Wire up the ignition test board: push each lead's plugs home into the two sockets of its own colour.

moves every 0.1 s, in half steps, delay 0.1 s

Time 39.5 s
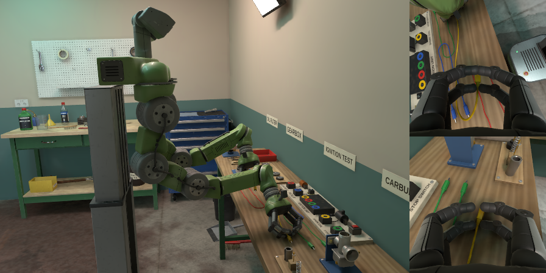C512 R569645512526564428406500466005t518490630i518511630m482511630r482490630e485598522 L549626589514580442406530519000t518504631i518495632m482491631r482509631e469600611

Ri500495500m500495500r500505500
Rt500503500i500495500m500501500r500499500
Rt500504500i500495500m500501500r500499500
Rt500504500i500495500
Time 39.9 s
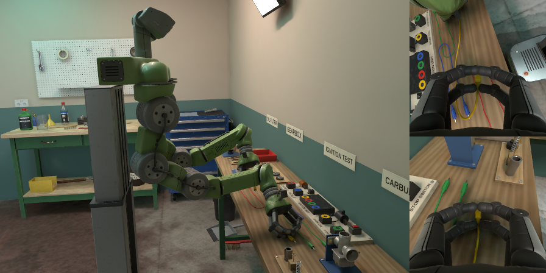C512 R569645512526564428406500466000t518493631i518506631m482510630r482491630e485598522 L549626589514580442406530519000t518504631i518495632m482491631r482509631e469600611

Rt500505499i500494499
Rt500506499i500494499
Rt500502498i500497498m500499500r500501500
Rt500508493i500487490m500489494r500510494
Rt500517485i500474477m500477483r500523483
Rt500524477i500465464m500467470r500533470
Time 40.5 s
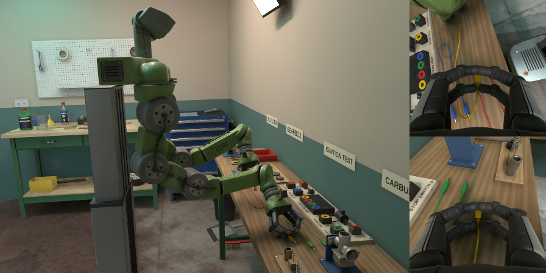C512 R569645512526564428406500466000t518495631i518506632m482509630r482491630e485598522 L549626589514580442406530519000t518504631i518495632m482491631r482509631e469600611

Rt500526476i500464461m500465466r500535466
hold
Ri500464462r500535465
Rt500524477m500465465
hold
R496492498 L498494499
R496478498 L498484499
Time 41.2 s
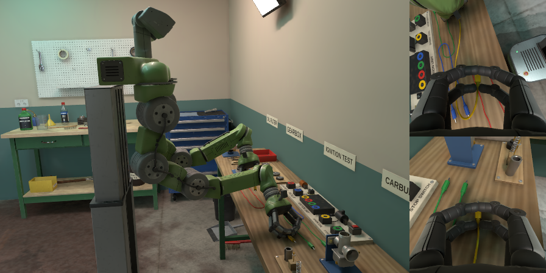C512 R569644512526564428406500466000t518496630i518505631m482509631r482491631e484598522 L549626589514580442406530519000t518504631i518495632m482491631r482509631e469600611

R499456497504506495500 L502472501501502498500e513494501
R495440496510514487500 L506458501503504497500
R493434497518524480500 L520448500507510494500
R493438497524532476500 L538446499514518489500
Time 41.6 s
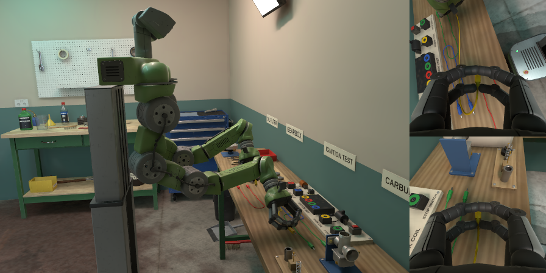C512 R568633512525567431404510475000t518496630i518505631m482509631r482491631e484595521 L551618589514581444408531523000t518504631i518495632m482491631r482509631e473597611

R494444495527534475500 L556450501518524484500
R495444496529534474500 L566456503521526483500
R499446497531536474500e502488496 L566466503523526484500e567454497
R502444501530536476500 L560474503523526484500
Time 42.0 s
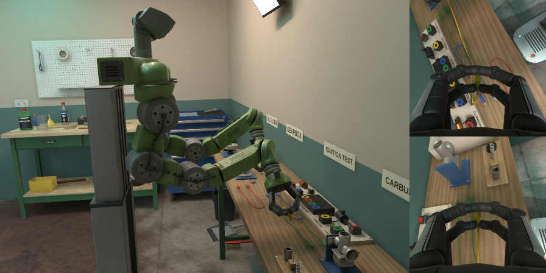C512 R568622512523577440405532505000t518496630i518505631m482509631r482491631e484591519 L565609590513587453418536544000t518504631i518495632m482491631r482509631e488588611

R509446504529536478500 L554482502523528484500
R517450505531536479500e517482501 L551490503523528484500e551480490
R529456509533536480500 L553496504524528485500e547482488
R540464513534536482500 L556500503524528485500
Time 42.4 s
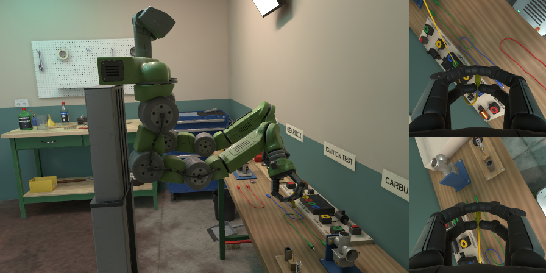C512 R571612514522586454417541537000t518496630i518505631m482509631r482491631e490586519 L577607591514593466434535566000t518504631i518495632m482491631r482509631e499583610

R547472517533538484500 L557502504524528486500
R551482518533538484500 L556504503525528489500
R555490520533538486500 L557502506524528491500
R555496520534538489500e547458497 L557502504524530491500
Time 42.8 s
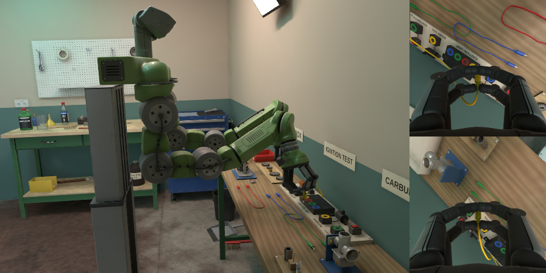C512 R583608518520593469436536568000t518496630i518505631m482509631r482491631e500577519 L590608592515597479453526584000t518504631i518495632m482491631r482509631e510579607

R556500523533540490500e546454494 L556504503524530491500
R557504525534540493500e552464497 L552506501523530493500e526494490
R558508528533540495500 L545512498523530493500
R556512532530542496500 L536516494524532495500
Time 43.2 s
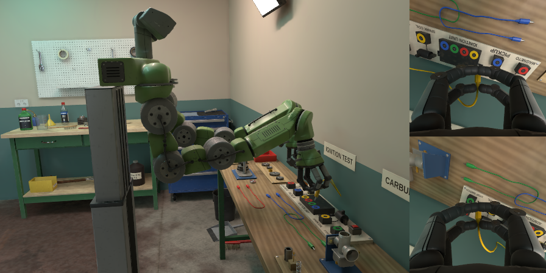C512 R596609524518598487462519591000t518496630i518505631m482509631r482491631e511569519 L602609593516598492474512596000t518504631i518495632m482491631r482509631e519576603

R554522537528542497500 L518530484521530496500
R550534544528540497500 L499546473517524497500
R535546549521532498500 L490552469510514498500
R515554544512516499500 L490542474505506498500
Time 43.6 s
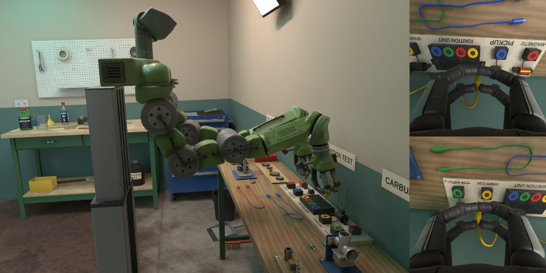C512 R607616533516599500490502600000t518496630i518505631m482509631r482491631e520565520 L604618588517599501492500600000t518504631i518495632m482491631r482509631e520579598

R498550534504504491500 L491530481502502490500
R489532515502500477500 L489520491501500478500
R485516504502500466500 L484514497500500470500
R482510501503500464500 L483510499503500464500
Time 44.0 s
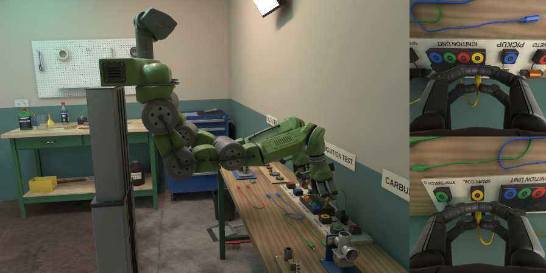C512 R606624537530595502493500600000t518496630i518505631m482509631r482491631e512576520 L603623586530595502493500600000t518504631i518495632m482491631r482509631e511589597

R485512500503500464500 L483512499503500464500
R487514499503500464500 L487512499503500464500
R490514498502498466500 L491512500503500469500
R492510499502498470500 L491512500501500472500
